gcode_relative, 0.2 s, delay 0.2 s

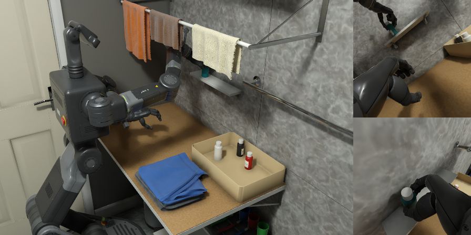R 689 25 1213, 61 34 -72, 49 -87 0, 35, tips 17 21 124, 24 71 126, 6 70 125, -10 43 56, -22 42 51. L 388 53 926, 66 -11 -74, -73 12 -67, 50, tips 15 -14 124, 21 -79 125, 4 -80 125, -13 -80 122, -27 -82 109. Base. Camera -346 -1392 1806, 46 76 -46, 85 -52 -1

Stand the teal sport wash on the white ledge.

T1 G91 G1 X0.0 Y0.0 Z0.0 A0.0 B0.0 C0.0 S40.8
T1 M100 (thumb) 0.3 -3.2 0.2
T1 M100 (index) 0.1 2.0 0.0
T1 M100 (middle) 0.0 1.2 0.1
T2 G91 G1 X0.0 Y0.0 Z0.0 A0.0 B0.0 C0.0 S50.5
